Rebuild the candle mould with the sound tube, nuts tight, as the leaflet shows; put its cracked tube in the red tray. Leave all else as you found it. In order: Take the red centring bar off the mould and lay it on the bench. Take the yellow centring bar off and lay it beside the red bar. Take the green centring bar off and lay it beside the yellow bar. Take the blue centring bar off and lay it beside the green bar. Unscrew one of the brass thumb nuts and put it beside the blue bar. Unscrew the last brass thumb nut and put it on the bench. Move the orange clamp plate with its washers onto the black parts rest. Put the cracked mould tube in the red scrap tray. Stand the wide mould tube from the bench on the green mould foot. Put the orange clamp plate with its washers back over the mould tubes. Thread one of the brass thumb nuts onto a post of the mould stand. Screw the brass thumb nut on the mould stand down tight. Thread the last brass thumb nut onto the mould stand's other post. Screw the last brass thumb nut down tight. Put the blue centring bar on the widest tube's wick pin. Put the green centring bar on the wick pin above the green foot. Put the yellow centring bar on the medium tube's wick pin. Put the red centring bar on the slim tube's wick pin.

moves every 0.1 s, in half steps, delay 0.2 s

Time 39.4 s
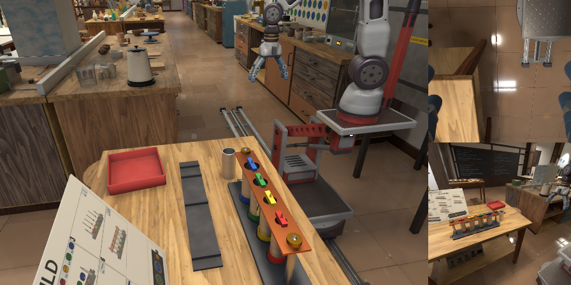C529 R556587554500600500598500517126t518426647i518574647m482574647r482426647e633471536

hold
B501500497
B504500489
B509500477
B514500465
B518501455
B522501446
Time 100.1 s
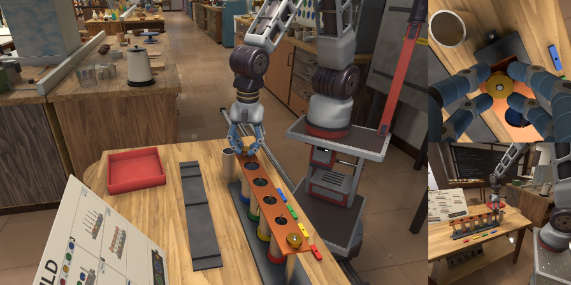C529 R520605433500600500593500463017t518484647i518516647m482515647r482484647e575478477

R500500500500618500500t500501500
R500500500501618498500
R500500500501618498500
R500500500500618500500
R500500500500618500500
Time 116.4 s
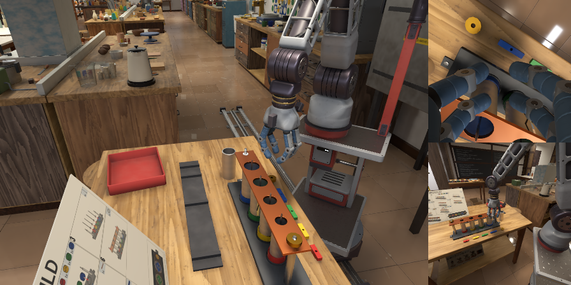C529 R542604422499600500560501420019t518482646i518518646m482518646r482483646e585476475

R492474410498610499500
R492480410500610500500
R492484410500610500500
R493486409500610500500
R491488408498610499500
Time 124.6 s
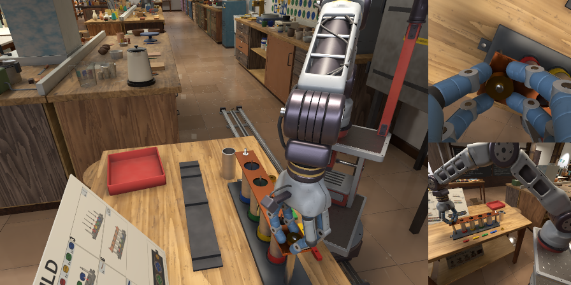C529 R535606348500600500451500587014t518485647i518515647m482514647r482485646e573510428

R500500500502570501500
hold
hold
R500500500500500500500
hold
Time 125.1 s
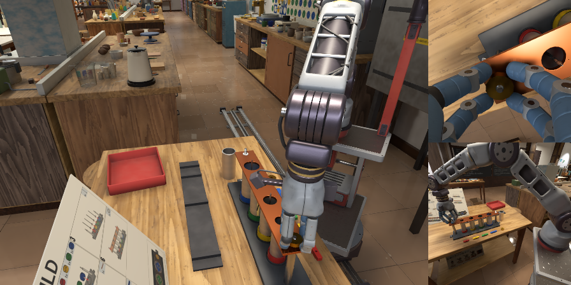C529 R535606348500600500524500597014t518485647i518515647m482514647r482485646e573510428

Rt500502500i500498500m500498500r500501500
R500500500500496500500t500505500i500495500m500495500r500505500
R502500501500490500500t500505500i500495500m500495500
R502500501500478500500t500505500i500495500m500495500r500505500
R500500500500462500500t500501500i500494500m500495500r500499500
R500500500500430500500i500494500m500494500r500499500
R500500500500400500500t500503499i500496498m500497498r500504498
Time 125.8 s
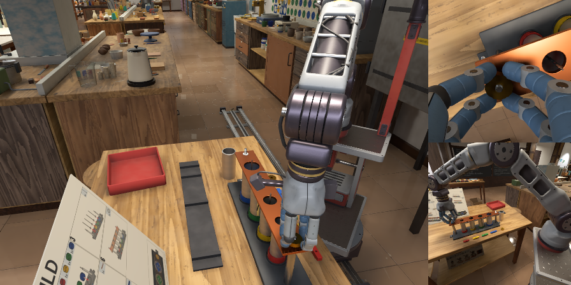C529 R535606348500600500512500599004t518490647i518510647m482509647r482489647e573510428

R500500500498386499500t500507497i500491495m500492496r500511496
R501500498498382499500t500511495i500486492m500487493r500516493
R500498500500382500500t500510495i500485492m500486493r500515493
R500498500500382500500i500486493r500514494
R500498500500382500500
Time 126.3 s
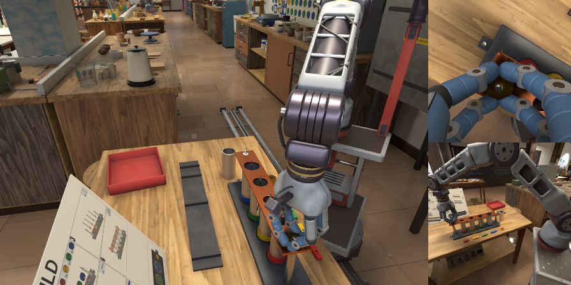C529 R535606348500600500426500567000t519494646i518507646m482506646r482492645e573509428

R500498500500382500500
R502498501500382500500
R502498501500382500500
R502498501500382500500
R502498501500382500500
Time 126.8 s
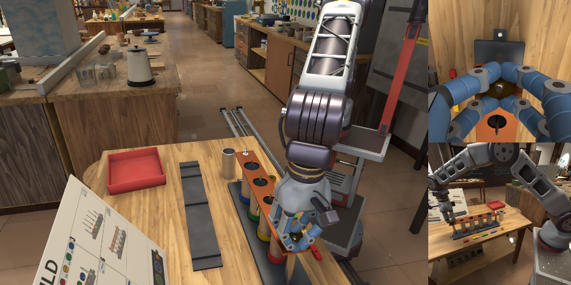C529 R535606348500600500406500465000t520496645i518506646m482505646r482493645e573510428

R502498501501382498500
R502498501501382498500
R500498500500382500500
R501498503498382499500
R501498503500380500500
